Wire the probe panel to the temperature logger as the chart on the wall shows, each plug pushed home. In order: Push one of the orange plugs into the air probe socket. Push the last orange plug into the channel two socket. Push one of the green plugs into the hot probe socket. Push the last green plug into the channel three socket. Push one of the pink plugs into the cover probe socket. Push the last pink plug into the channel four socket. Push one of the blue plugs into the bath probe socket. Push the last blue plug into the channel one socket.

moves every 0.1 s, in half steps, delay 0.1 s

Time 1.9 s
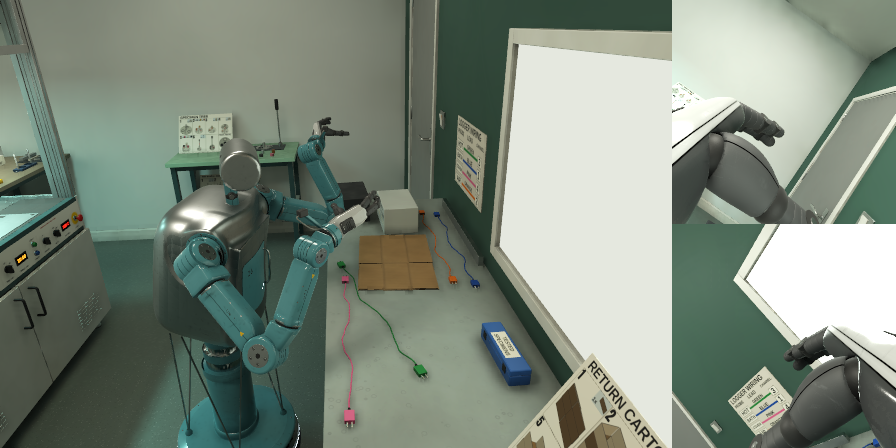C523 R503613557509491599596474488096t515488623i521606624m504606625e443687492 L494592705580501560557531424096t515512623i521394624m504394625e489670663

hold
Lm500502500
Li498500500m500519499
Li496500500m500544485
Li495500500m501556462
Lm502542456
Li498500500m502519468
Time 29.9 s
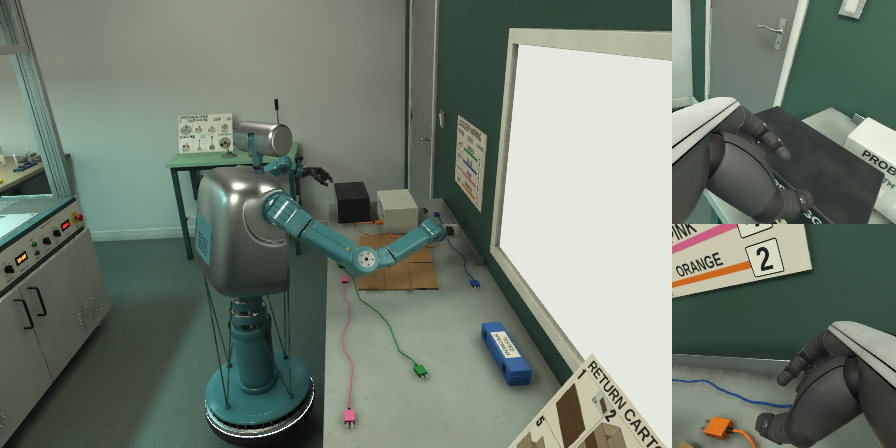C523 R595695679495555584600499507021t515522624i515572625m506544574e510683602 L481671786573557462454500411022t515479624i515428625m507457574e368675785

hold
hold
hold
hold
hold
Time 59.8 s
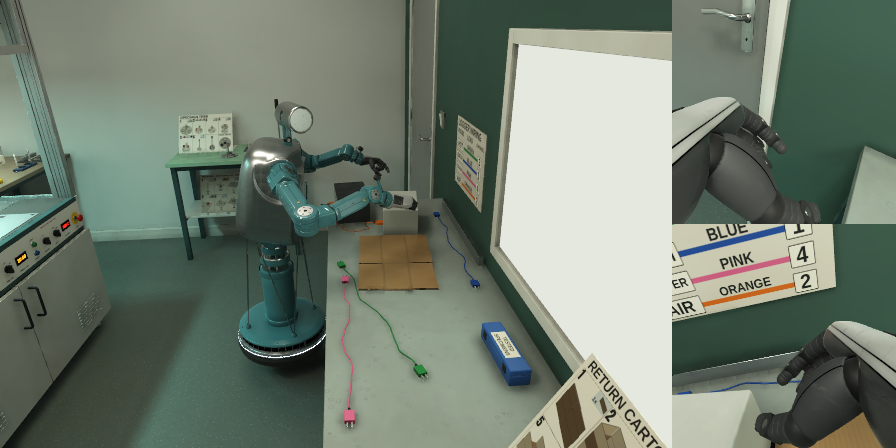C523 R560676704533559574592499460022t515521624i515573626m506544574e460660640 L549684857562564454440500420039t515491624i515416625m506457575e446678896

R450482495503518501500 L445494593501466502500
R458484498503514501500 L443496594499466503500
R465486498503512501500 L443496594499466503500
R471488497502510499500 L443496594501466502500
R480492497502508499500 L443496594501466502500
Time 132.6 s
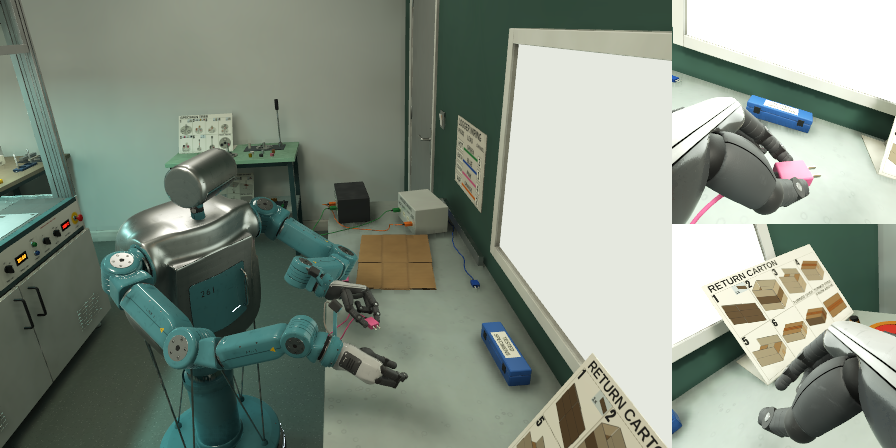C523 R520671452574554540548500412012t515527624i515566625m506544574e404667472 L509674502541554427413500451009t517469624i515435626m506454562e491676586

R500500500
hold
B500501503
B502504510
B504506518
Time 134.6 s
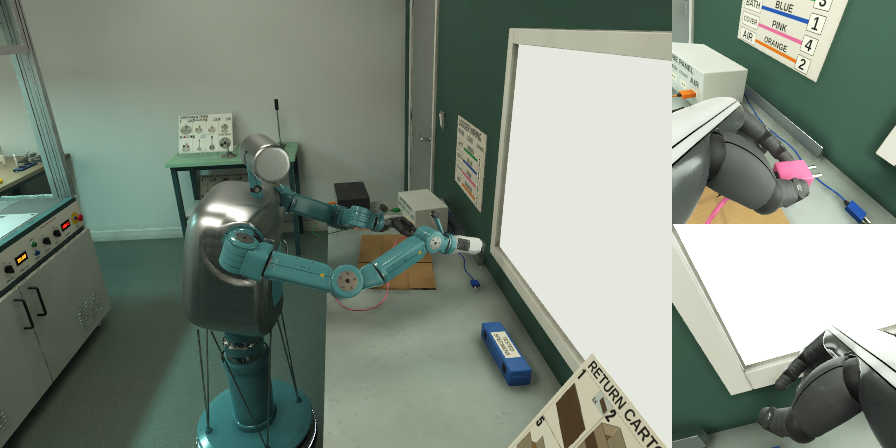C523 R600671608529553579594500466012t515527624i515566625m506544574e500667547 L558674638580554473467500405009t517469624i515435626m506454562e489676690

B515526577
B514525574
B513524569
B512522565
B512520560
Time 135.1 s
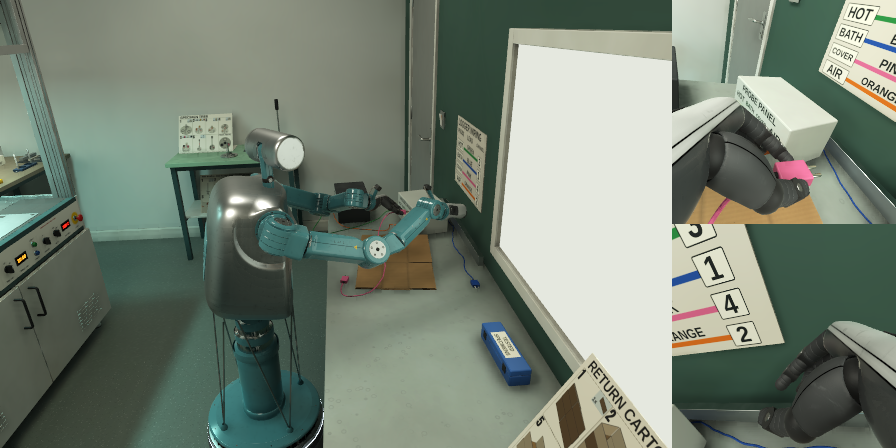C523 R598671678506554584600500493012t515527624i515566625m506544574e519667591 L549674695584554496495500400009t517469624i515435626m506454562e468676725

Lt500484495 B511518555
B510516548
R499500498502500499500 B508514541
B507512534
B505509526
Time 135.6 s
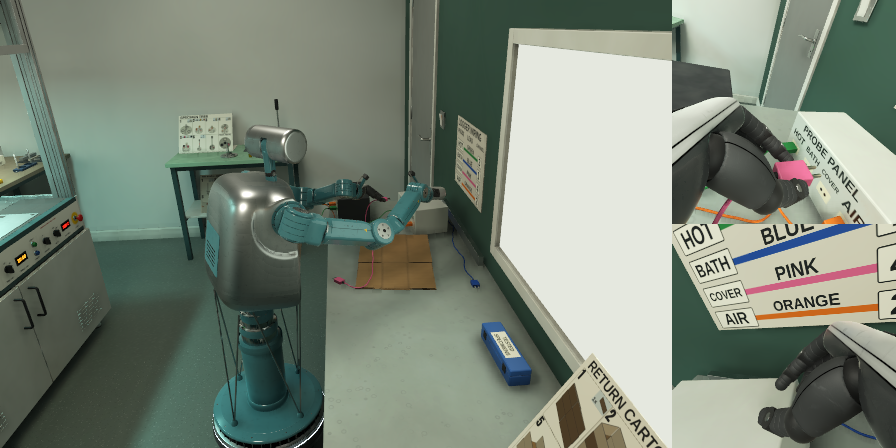C523 R586672720491553584599500511012t515527624i515566625m506544574e524667621 L536674729583554511513500401009t516469624i515435626m506454562e451676744

B504506518
B502503510
hold
hold
hold
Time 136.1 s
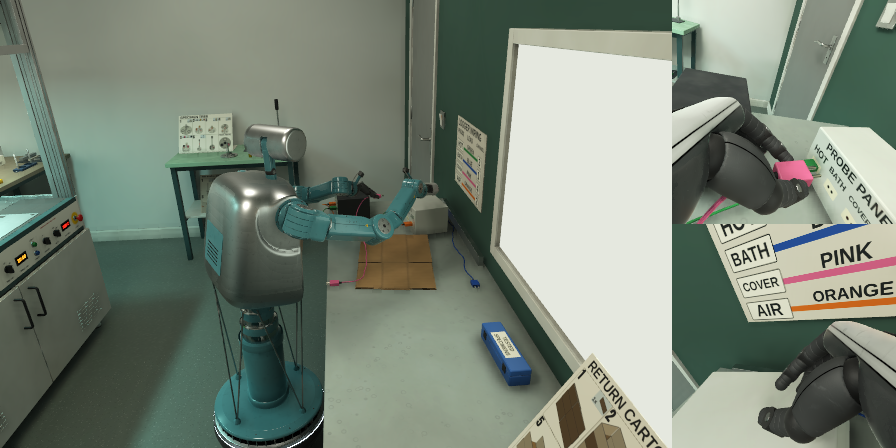C523 R583671728488553584599500514012t515527624i515566625m506544574e524667627 L532674735583554514516500401009t516469624i515435626m506454562e447676747

hold
hold
hold
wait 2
R503510501 L509516500
R504520503 L520536499
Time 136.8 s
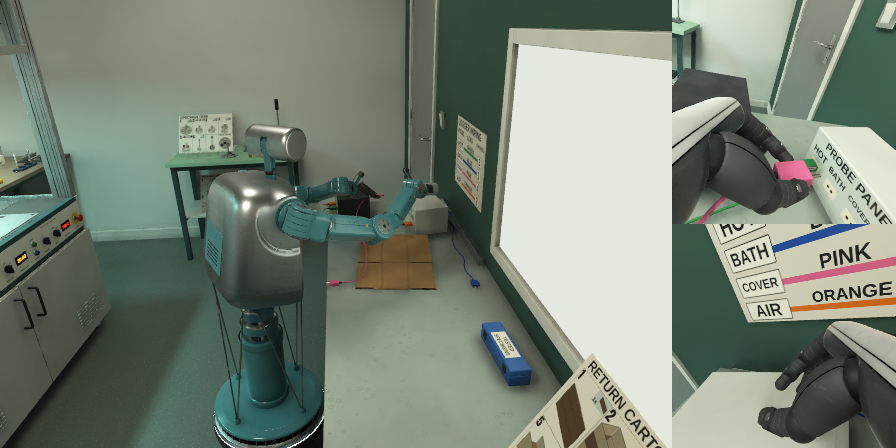C523 R583672728488553584599500514012t515527624i515566625m506544574e524668627 L533675735583554514516500401009t516469624i515435626m506454562e447677747

R504530503 L532556496
R504532503 L539568497501498502500
R504530503 L546578498t502482494i503519493e513518473
R504524503 L551580498t502479493i503523492e518514470
L555572500501500502500t502475491i504526490e522510465
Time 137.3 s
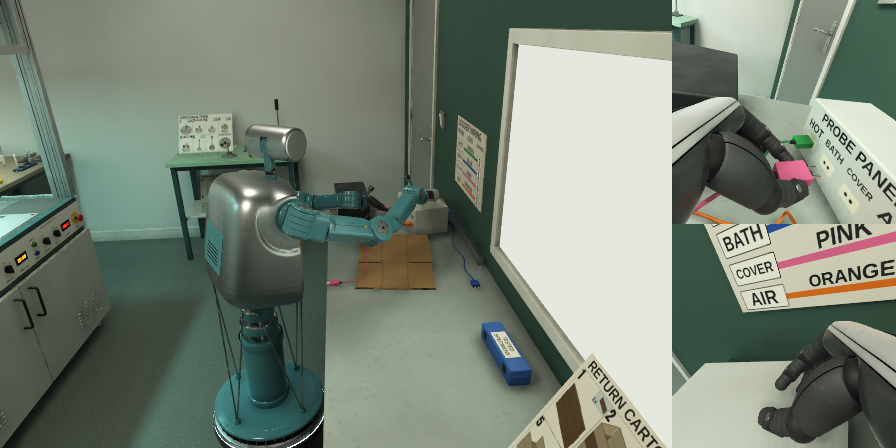C523 R584680729488553584599500514012t515527624i515566625m506544574e523670628 L544694735582555515518501402009t516469624i515435626m506454562e449682740

R500504500 L556560502t503472489i505528488e525506462
R500500500 L548542504t503469487i506531486e523500467
L537526505t504466485i507534484e521496475
L521510505
L507502501
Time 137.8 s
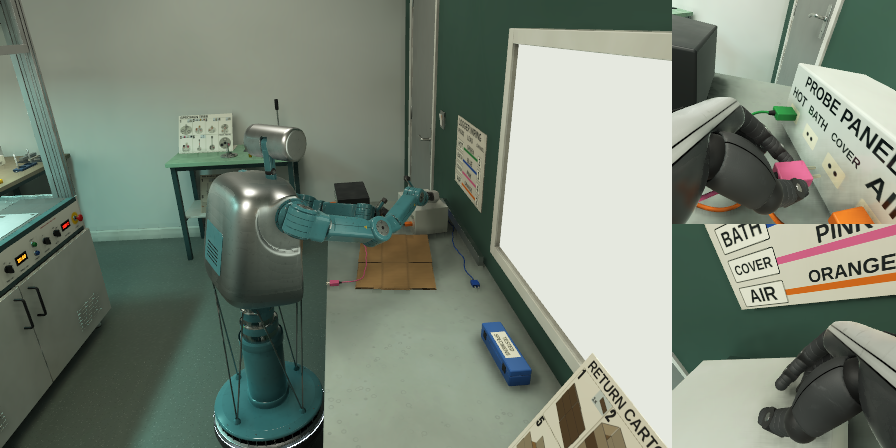C523 R585680729488553584599500514012t515527624i515566625m506544574e523669628 L555704735582556515517501402009t516469624i515436625m506454562e455682732

Lt503469486i506531486
Lt502476491i504524491m500500499
Lt501484495i503517495
hold
hold
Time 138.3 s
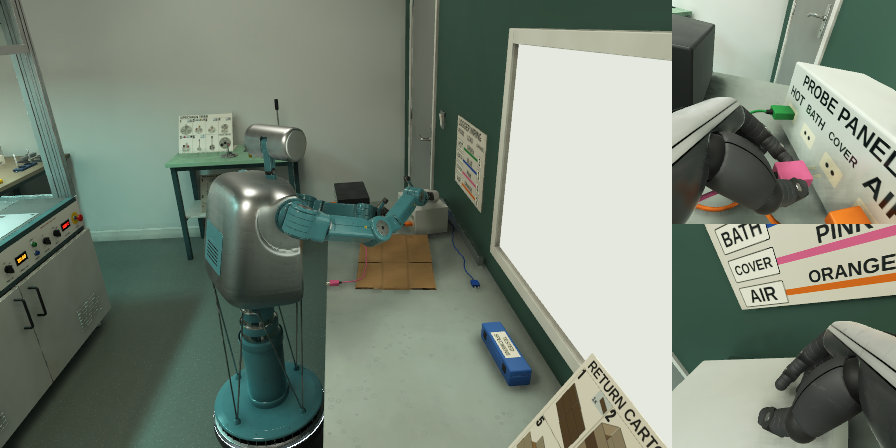C523 R585680729488553584599500514012t515527624i515566625m506544574e523669628 L555704735582555515517501402009t516469624i515435626m506454562e455682732

R499500503 L499500503m500500501
hold
hold
hold
R502508499 L509500500502498499500
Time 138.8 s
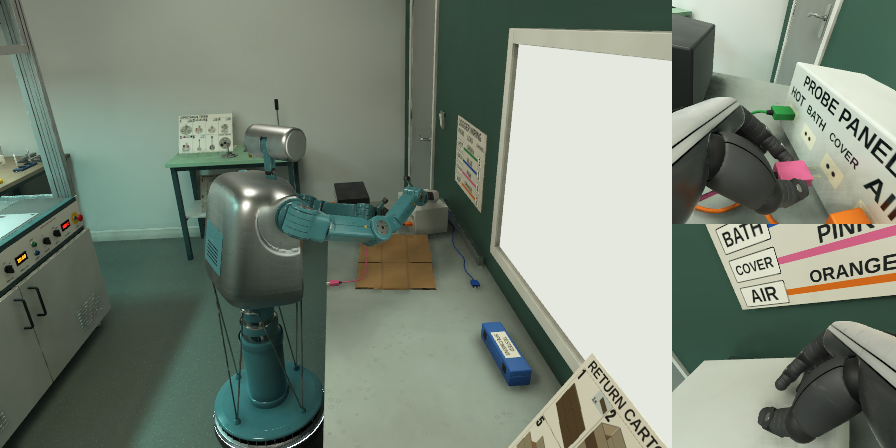C523 R584680730488553584599500514012t515527624i515566625m506544574e523669628 L555704736582555515517501402009t516469624i515435626m506454562e455682733

R500518500 L517500502504498498500
R500524500 L519500501
R500522500 L514500501
R500520500 L510498502
R500524500498498501500t499501500 L510500502
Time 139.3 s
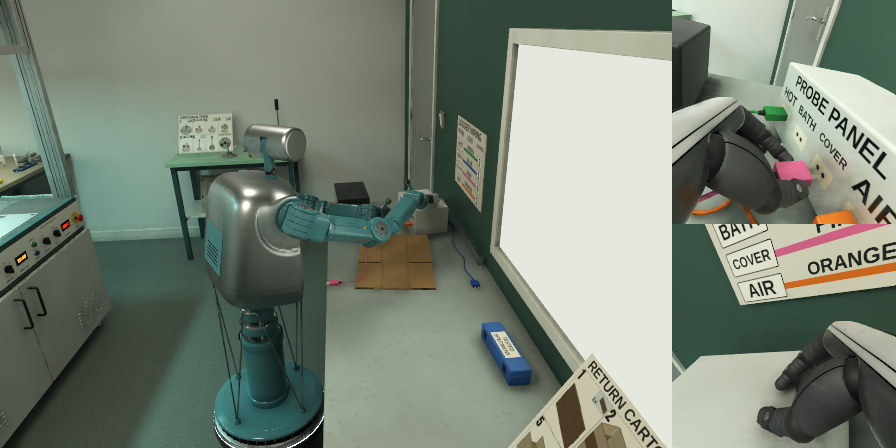C523 R585683729488552585599499514012t517527624i516566625m506544574e522671628 L559704736582554517518503402009t516469624i515435626m506454562e457681730

R500524500t499505499i500497499m500500499 L510502502
Rt499509498i501493498m500500497 L508502502
Rt499511497i501491498
R498522501t498509498i500490498m500500497 Lt502480494i503521493
Ri500494499m500500497 Lt503477492i504524491
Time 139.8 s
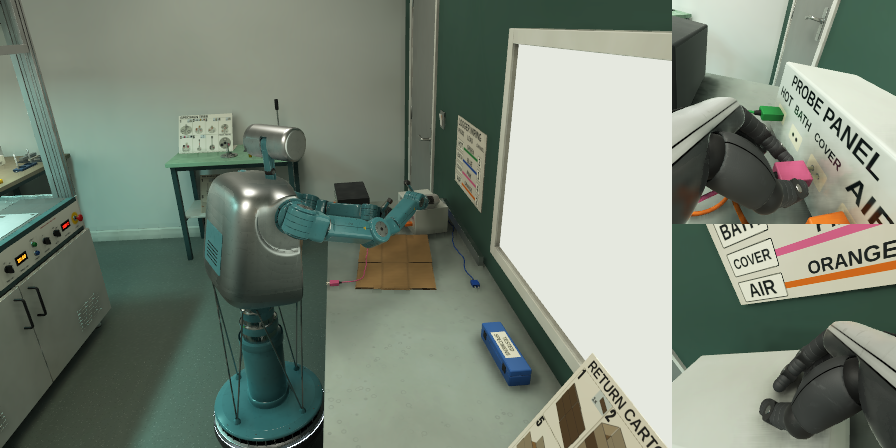C523 R585684730488552585599498515000t518537622i517559623m506544571e522671628 L560704736582554517518503402009t516469624i515435626m506454562e458680729

Rt498501500i499497500m500500497 Lt503474490i505527489
Rt498496501i499502501m500500497 Lt503469487i505532486
Rt498494501i499504501m500500497 L507502501t503466485i503535484
Rt498493502i499505501 L513500500t502467485i499535483
Rt497493502i498506502m500500499 L516500500i503535483
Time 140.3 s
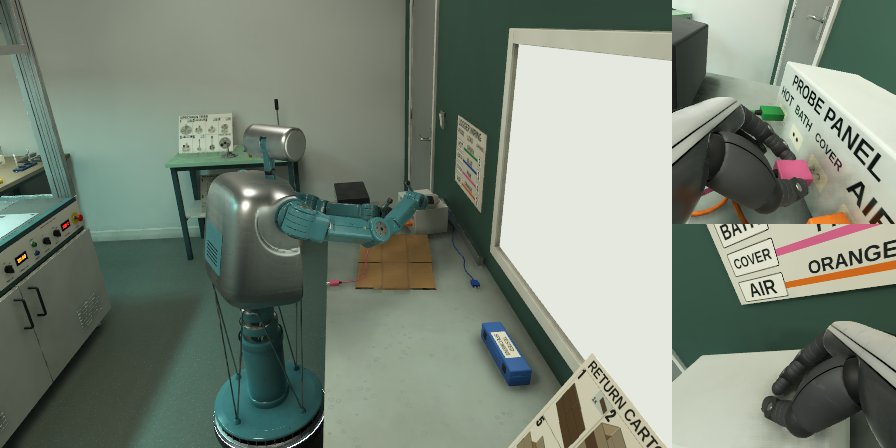C523 R584684730488552585599499515001t518536622i517558623m506544567e522671628 L560704737582555517519502402008t515468624i516435626m506454562e459680728

Rm500500502 L517502502
Rt497495501i498506502m500500503 L520502503
Rt497495501m500500504 L521502505
L521502505
Rm500500502 L520504503
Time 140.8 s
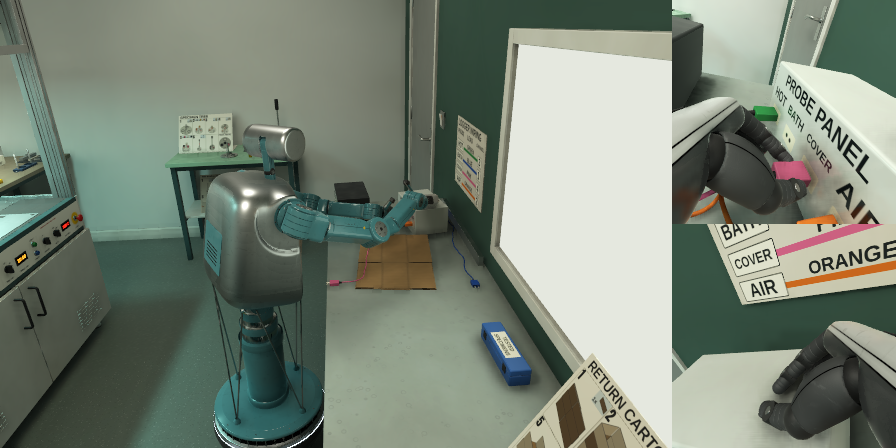C523 R584684730488552585599499515004t518532623i517559624m506544570e522671628 L563703737582555517519503402008t514468624i515435626m506454562e460679726

Rm500500502
L513504502
L505504502
Rm500500501 L497504499t507467485i507534484
L496502500
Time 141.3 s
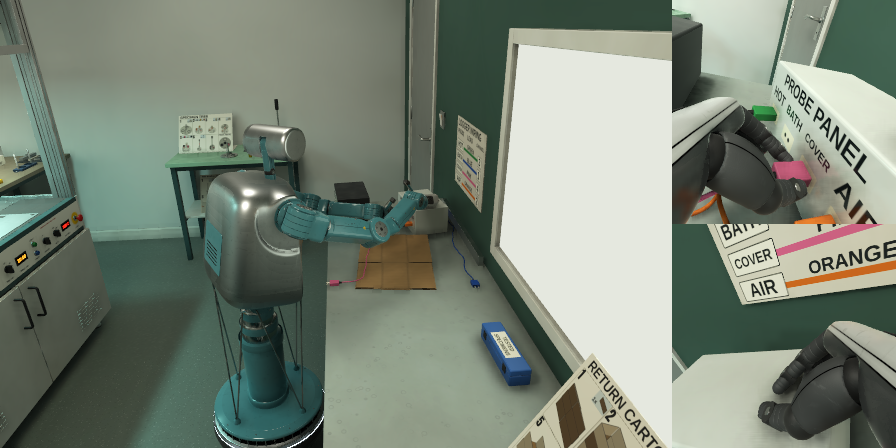C523 R584684730487552585599499515005t518531624i517559624m506544572e522671628 L563704737582554517518503402008t516468624i515435626m506454562e460679727

Ri499507501 L497502499t505470487i506532486
L500502500t504468486i506533485
L502502499t505467485i507534484
L504502500
Ri498506502 L507502501
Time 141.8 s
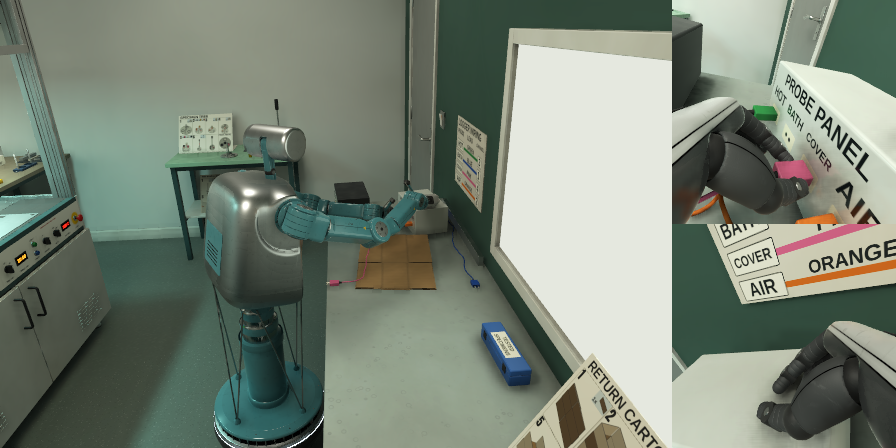C523 R584684730487552585599499515006t519531624i517560623m506544573e522671628 L563704737582554517518503402008t516468624i515435626m506454562e460679727

hold
hold
hold
R502500499496498502500 L503500501t504474490i505527490
R498480492496492502500t497496501i499508502m500500501 L500500500t501491498i501509498
R483468468498484501500t498493500i499509501 L499500498t500501500i499500500
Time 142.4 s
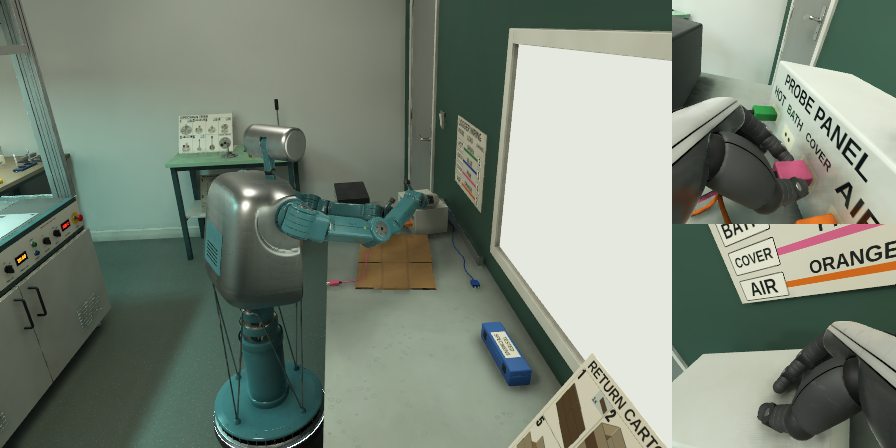C523 R584682729485553584598500518010t516529624i516564625m506544573e523670628 L563704737582555517518502402009t517469624i518435626m506454562e460680727

R464466442497474499500t499493500i499508500m500500501 L499496498t499501500i498499500
R451490422497468499500t500494500m500500501 L492488498500502500500t500502500i499499500e497494515
R443506415499466498500i500503500 L483476498i500499499
R439516410499466498500t500498500e506538401 L472464499500502500500t500507500i500496499m500501502
R439516410499466498500 L464456501500504500500t500508500i500494499m500502506
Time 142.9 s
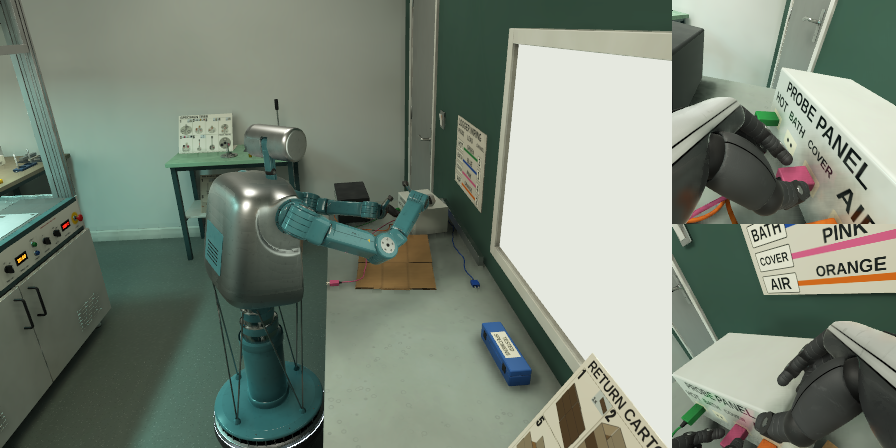C523 R571680709465555576591498542021t515522624i515572625m507544574e526680605 L559699736582554516517503401014t516472624i515431625m506455563e458679732

R439516410497464499500 L452454508500510500500t499507500i500496500m500502507
R440516412497464499500 L442458515500514500500m500501507
R441516411498464501500 L434464524499518503500m500500506
R440518409498466501500 L430472530499520503500e427492575
R439516410497466499500 L428476534499522503500e419486573
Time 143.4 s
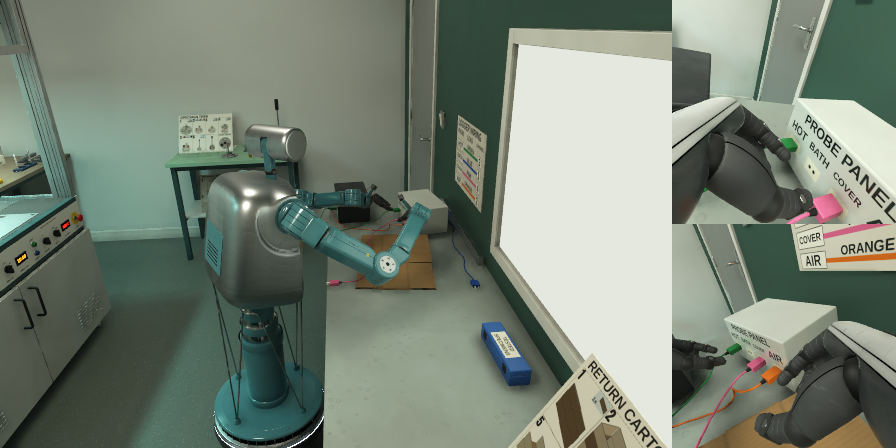C523 R554684685445556562574498567022t515521624i515572625m507544574e523685583 L543688740583555504504502400022t515479624i515427625m506457573e443679748

R440516412497464499500 L429476533499522503500m500500501e413484567
R440516412499464498500 L429476533498522501500m500500501e409480560
R440518412500466500500 L429476533498522501500e405476555
R440516412497466499500 L428476531499522503500e402468550
R440516412497464499500 L428476531499522503500e398460543
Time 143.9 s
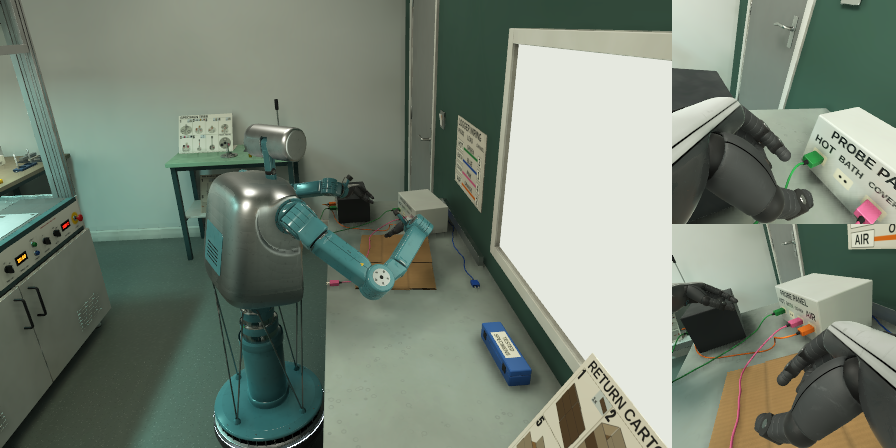C523 R537688661431559542550498586022t515521624i515572625m507544574e517686566 L524681748582556487483502401022t515479624i515427625m506457574e419673764

R440516412497464499500 L429474533498522501500e394454536
R440516412498466501500 L429474533498522501500e392448528
R440516412498466501500 L431476532499522503500e392440519
R438516413497466499500 L433476531499522503500
R440514417497466499500 L437478527500520500500
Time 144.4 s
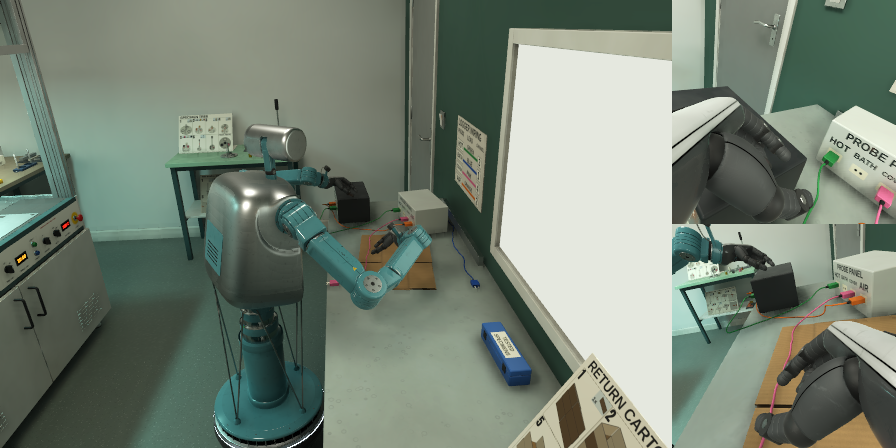C523 R521693636422560518522499598022t515521624i515572625m507544574e510682551 L505675756576557471464500407022t515479624i515427625m506457574e391658770

R446514424497468499500 L447480524500516500500
R458512438497476499500 L460484519498514501500
R469508455498482501500 L472490515498510501500
R483504477 L484494508
R494502494500496500500
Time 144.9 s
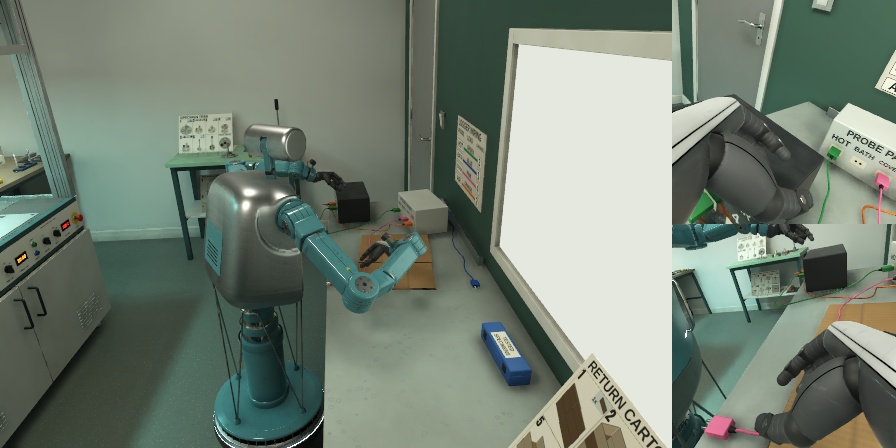C523 R511695622421561503503500600022t515521624i515572625m507544574e505678543 L495671760573557462454500411022t515479624i515427625m506457574e376648768

hold
hold
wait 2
L502502499
hold
hold
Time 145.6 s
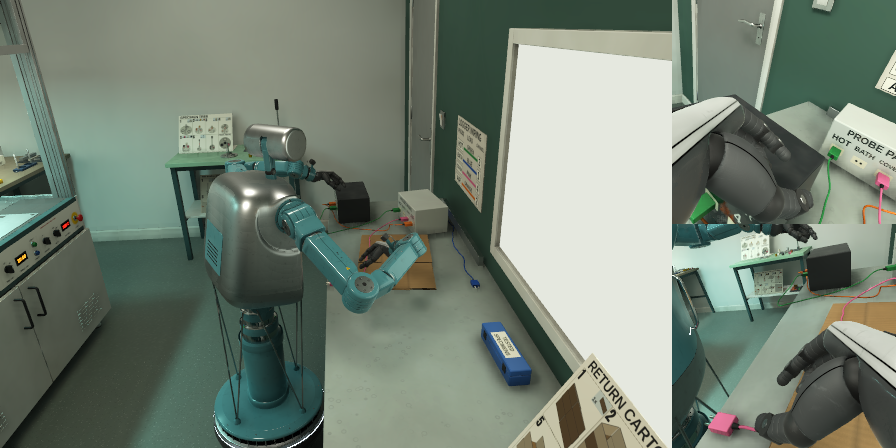C523 R511695622421561502503500600022t515521624i515572625m507544574e505678543 L495671760573557462454500411022t515479624i515427625m506457574e377648768

L500502500
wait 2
R486508499
R469520501
R452530503
R442536502
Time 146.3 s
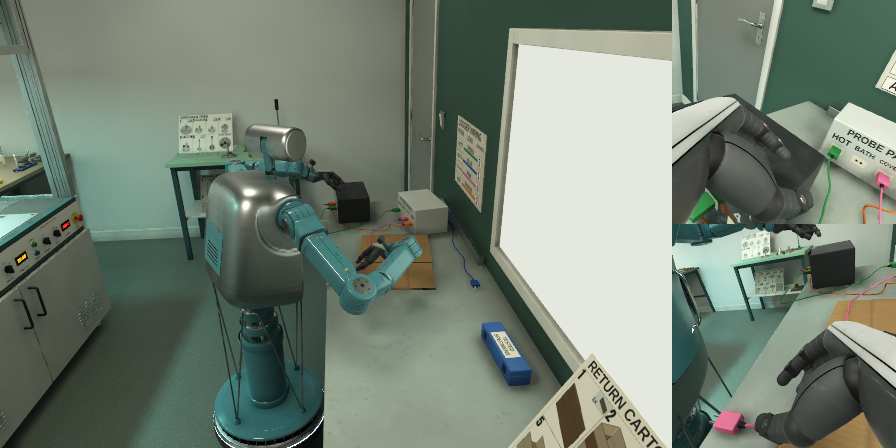C523 R505699622421561502503500600022t515521624i515572625m507544574e502679540 L495671760573557462454500411022t515479624i515427625m506457574e377648768

R435540501
R433544502
R440546502
R454544502
R469538501500498500500
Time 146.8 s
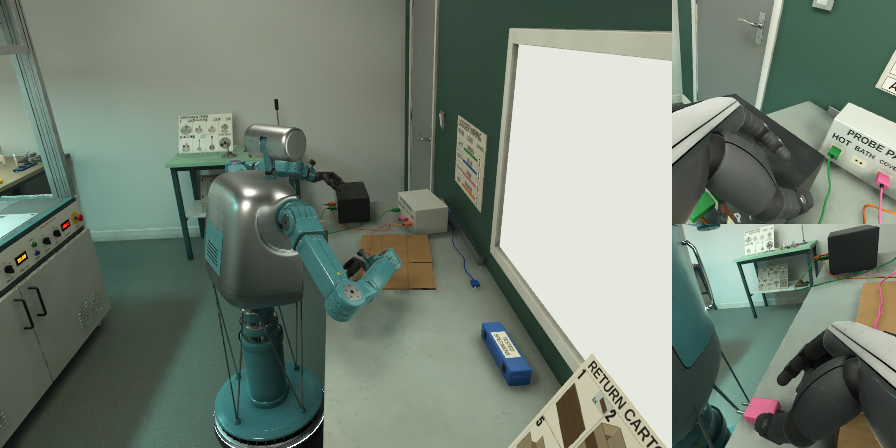C523 R489711622421561502503500600022t515521624i515572625m507544574e492681536 L495671760573557462454500411022t515479624i515427625m506457574e377648768

R482530500
R492518502
hold
R499504498
Rt498501500
hold
Ri499501500e516476492
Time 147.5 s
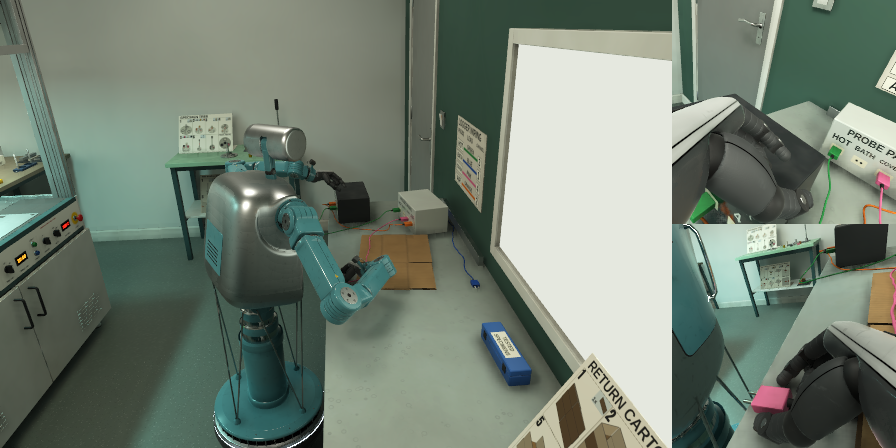C523 R487714623421561502502500600022t517521624i516572625m507544574e491683536 L495671760573557462454500411022t515479624i515427625m506457574e377648768

Rt497501500e532456488
Ri499501501e537448489
Re535450493
Rt496500500i498502501e531454495
Re521468498
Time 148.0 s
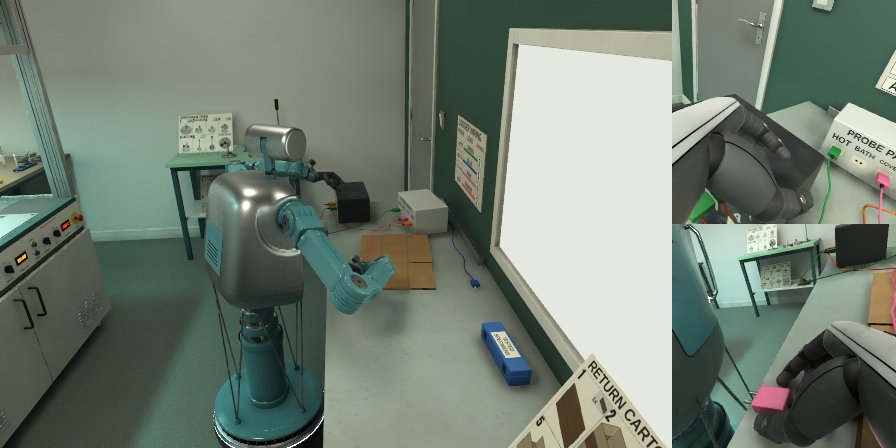C523 R486714623421561502502500600021t516521624i515571626m507544574e499670534 L495671760573557462454500411022t515479624i515427625m506457574e377648768

L500500500
hold
Ri499503500
hold
Rt497501500i499500500 Lt500499500i500501500
Rt499505500i500495500 Lt500495500i500505500
Ri500494500
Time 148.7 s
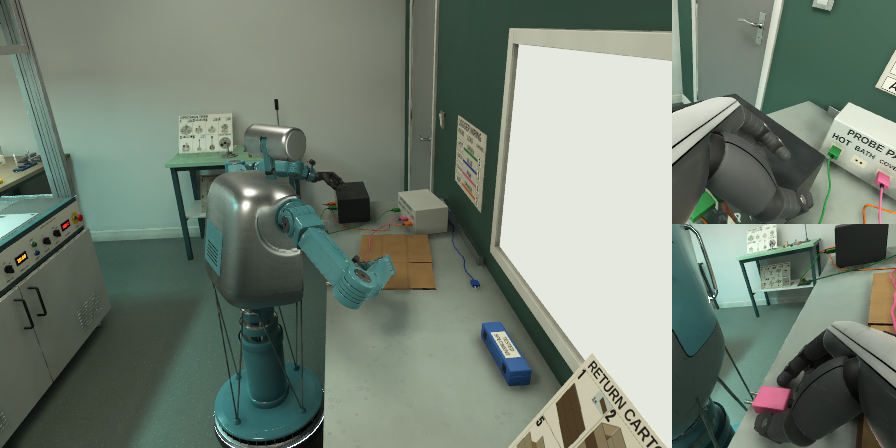C523 R486714623421561502502500600021t516522625i515571626m507544574e501668534 L495671760573557462454500411020t515478624i515428626m506457574e377648768

Rt499506500i500493500 Lt500495500i500505500
Rt499506500i500492500 Lt501492498i501509498m500500499
Rt499505500i500492499 Lt500499500i500502500m500500501
Rt499506500i500490499 Lt500494499i500506499m500500499
Rt499506500i500490499 Lt500489497i501510497m500500497
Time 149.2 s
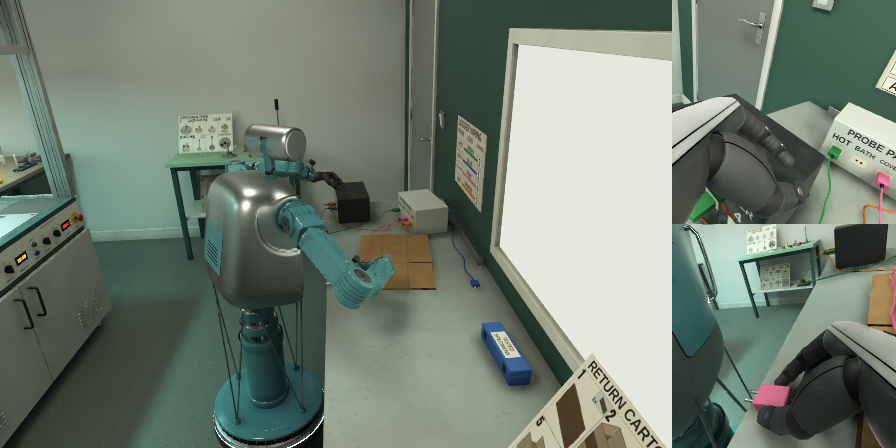C523 R486714623421561502502499600011t516528625i516566626m507544574e501669534 L495671760573557462454500411010t516471624i516436625m507457574e377648768

Rt500508498i501490497 Lt499502500i499498500m499500500
Rt501521492i503477491m500500497 Li499494501m500500502
Rt503532486i506467484 Lm500500502
R504492498498502501500t502535484i506465483m500500497 L507500496t500504501
R510474497497504499500t503534485m500500497 L519500490
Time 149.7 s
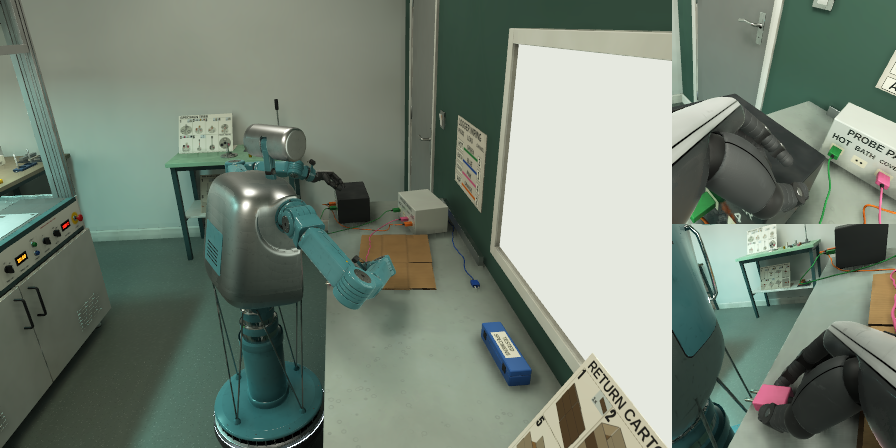C523 R487714623420561502503500600008t517530624i515563626m507544572e501668533 L495671760573557462454500411012t515472624i515434625m506457574e377649768

R522456504500512500500t502531487i506468486m500500497 L534498482
R535450515500522500500t501523491i504475490m500500497 L544500476
R542460523500530500500t500516495i502482494m500500497 L555500471
R543476529500536500500i503482494m500500497 L562502467499502498500
R543488534500538500500t501518494i504480493m500500497 L567500464
